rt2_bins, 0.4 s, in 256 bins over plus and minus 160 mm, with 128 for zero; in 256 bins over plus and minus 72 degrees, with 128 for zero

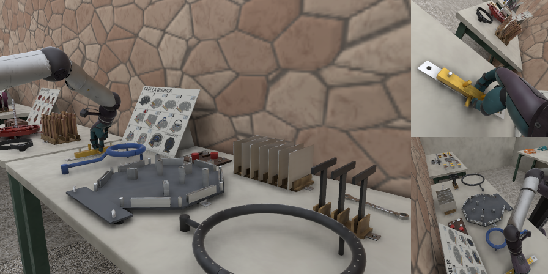R 658 328 847, 0 0 -100, 1 100 0, 20, tips 16 31 123, 23 65 125, 6 66 125, -10 40 64, -21 39 58. Base. Camera 54 -980 1189, 67 71 -22, 73 -69 -2

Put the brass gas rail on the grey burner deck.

0 128 128 138 128 128 128 245 128 134 125 127 123 126 128 123 126 128 128 126 128 129 127 128 128 128
